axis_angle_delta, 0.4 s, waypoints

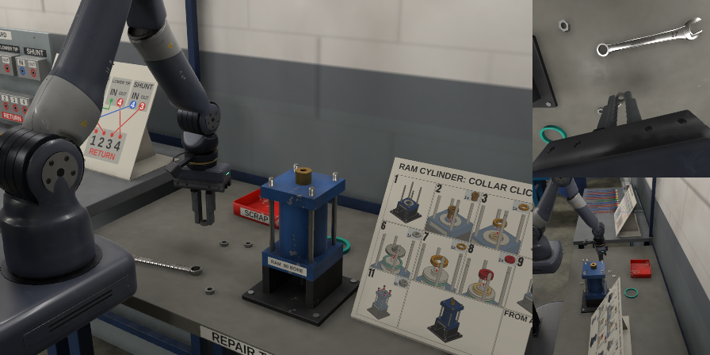R 430 -22 85, 0 0 -100, -28 96 0, 16. Base. Camera -528 -850 665, 77 53 -36, 57 -82 -2

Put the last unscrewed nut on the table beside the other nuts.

position: 0.2 0.6 -5.9; rotation: 0.01 -0.02 -1.00 9.5; gripper: 1.2
base: 0.0 0.0 0.0
